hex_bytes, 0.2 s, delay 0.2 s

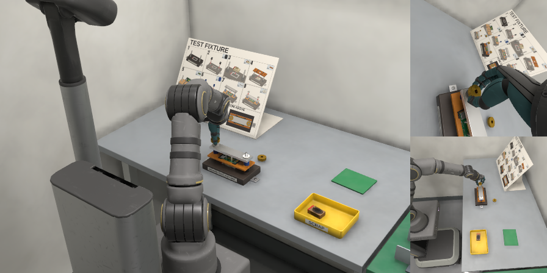R -10 852 1447, 0 100 0, 4 0 100, 21, tips 13 22 104, 21 56 105, 5 56 105. Base. Camera 952, -3 50 86, 100 5 0

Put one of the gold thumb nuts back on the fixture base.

7F78017F5800800800EB78188107F47F17EF7FD800800800800800800
